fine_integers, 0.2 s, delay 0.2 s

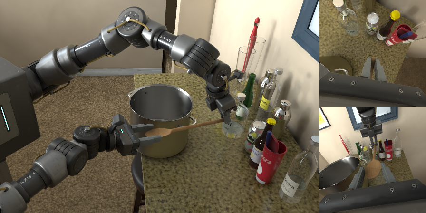R 494 345 237, 42 89 -17, 90 -43 0, 47. L 626 567 236, 19 33 -92, 86 -52 0, 12. Camera 922 -215 865, -47 65 -60, 78 62 5
49356,34520,23664,-16829,-10628,-14083,4652,62566,56717,23557,-25265,-14272,-5019,1156

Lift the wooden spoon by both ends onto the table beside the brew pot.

50145,34320,13769,-16853,-10627,-14086,3800,63531,56305,13691,-25396,-14176,-5079,0
